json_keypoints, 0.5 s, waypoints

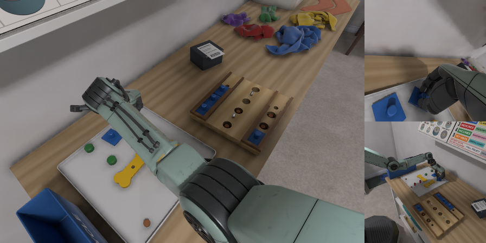R 832 -63 36, 0 0 -100, 69 -72 0, 16, tips 19 39 149, 30 74 150, 9 74 150, -13 49 80. Base. Camera 362 101 573, 47 -42 -78, -69 -72 -3
{"arm": {"points": [832.0, -63.1, 156.2, 819.5, -50.0, 36.2, 844.6, -76.3, 36.2], "thumb": [19.3, 38.6, 149.1], "index": [30.3, 73.9, 150.2], "middle": [8.5, 74.3, 150.0], "ring": [-13.4, 48.5, 79.7]}, "base": [0.0, 0.0, 0.000]}

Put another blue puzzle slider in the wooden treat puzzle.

{"arm": {"points": [832.0, -63.1, 156.4, 825.1, -55.9, 36.4, 838.9, -70.4, 36.4], "thumb": [19.8, 47.2, 147.6], "index": [30.6, 67.9, 149.2], "middle": [7.6, 69.4, 149.1], "ring": [-13.4, 48.5, 79.3]}, "base": [0.2, 0.0, 0.000]}
